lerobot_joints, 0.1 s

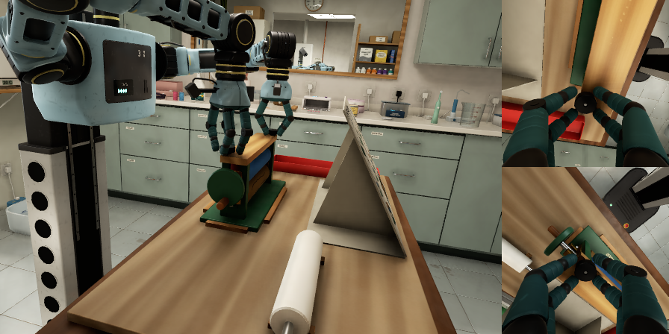R joints 121 39 -114 109 -69 79 105, 437 -131 182, 0 0 -100, -74 67 0, 21, tips 19 -19 131, 19 18 131, -19 18 131, -19 -18 131. L joints 97 38 -88 99 -84 96 -106, 475 131 182, 0 0 -100, -98 -22 0, 21, tips 19 18 131, 19 -19 131, -19 -19 131, -19 19 131. Torso joints 653. Base. Camera 666 -779 340, -25 93 -28, 96 28 6
{"right_j1.pos": 121.2, "right_j2.pos": 38.7, "right_j3.pos": -114.4, "right_j4.pos": 109.0, "right_j5.pos": -68.5, "right_j6.pos": 78.9, "right_j7.pos": 105.3, "right_grip.pos": 18, "right_thumb_x.pos": 18.5, "right_thumb_y.pos": -18.5, "right_thumb_z.pos": 130.9, "right_index_x.pos": 18.6, "right_index_y.pos": 18.2, "right_index_z.pos": 131.2, "right_middle_x.pos": -18.6, "right_middle_y.pos": 18.1, "right_middle_z.pos": 130.8, "right_ring_x.pos": -18.6, "right_ring_y.pos": -18.1, "right_ring_z.pos": 131.4, "left_j1.pos": 96.9, "left_j2.pos": 38.0, "left_j3.pos": -87.6, "left_j4.pos": 98.8, "left_j5.pos": -83.7, "left_j6.pos": 95.7, "left_j7.pos": -106.2, "left_grip.pos": 19, "left_thumb_x.pos": 18.8, "left_thumb_y.pos": 18.4, "left_thumb_z.pos": 131.3, "left_index_x.pos": 18.6, "left_index_y.pos": -18.8, "left_index_z.pos": 130.9, "left_middle_x.pos": -18.6, "left_middle_y.pos": -18.7, "left_middle_z.pos": 131.2, "left_ring_x.pos": -18.6, "left_ring_y.pos": 19.0, "left_ring_z.pos": 131.1, "t1.pos": 652.7, "forward.pos": 0.0, "left.pos": 0.0, "turn_left.pos": 0.0}

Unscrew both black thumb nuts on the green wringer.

{"right_j1.pos": 124.6, "right_j2.pos": 37.5, "right_j3.pos": -118.6, "right_j4.pos": 108.8, "right_j5.pos": -65.7, "right_j6.pos": 76.0, "right_j7.pos": 139.2, "right_grip.pos": 14, "right_thumb_x.pos": 18.5, "right_thumb_y.pos": -13.5, "right_thumb_z.pos": 130.9, "right_index_x.pos": 18.6, "right_index_y.pos": 13.2, "right_index_z.pos": 131.2, "right_middle_x.pos": -18.6, "right_middle_y.pos": 14.1, "right_middle_z.pos": 130.8, "right_ring_x.pos": -18.6, "right_ring_y.pos": -12.1, "right_ring_z.pos": 131.4, "left_j1.pos": 96.1, "left_j2.pos": 37.9, "left_j3.pos": -86.6, "left_j4.pos": 98.7, "left_j5.pos": -84.2, "left_j6.pos": 96.2, "left_j7.pos": -142.2, "left_grip.pos": 13, "left_thumb_x.pos": 18.8, "left_thumb_y.pos": 12.4, "left_thumb_z.pos": 131.3, "left_index_x.pos": 18.6, "left_index_y.pos": -13.8, "left_index_z.pos": 130.9, "left_middle_x.pos": -18.6, "left_middle_y.pos": -13.7, "left_middle_z.pos": 131.2, "left_ring_x.pos": -18.6, "left_ring_y.pos": 14.0, "left_ring_z.pos": 131.1, "t1.pos": 653.3, "forward.pos": 0.0, "left.pos": 0.0, "turn_left.pos": 0.0}
